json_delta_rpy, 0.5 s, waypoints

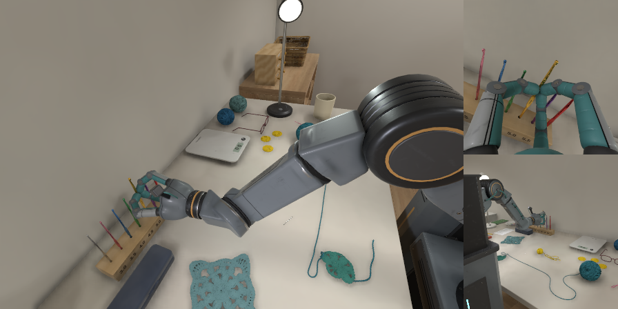R 138 -789 131, 8 -100 -4, -100 -8 -3, 2, tips 0 -11 133, 7 4 133, -6 5 133. Camera 357 -421 512, -70 -34 -63, -38 92 -7

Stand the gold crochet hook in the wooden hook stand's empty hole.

{"arm": {"position": {"x": 0.6, "y": -6.3, "z": -7.7}, "rotation": {"roll": 0.3, "pitch": -0.1, "yaw": -0.1}, "grip": 0.00, "thumb": {"thumb_x": 0.0, "thumb_y": 5.2, "thumb_z": -2.8}, "index": {"index_x": -6.5, "index_y": -4.2, "index_z": -5.4}, "middle": {"middle_x": 6.7, "middle_y": -5.0, "middle_z": -5.5}}}
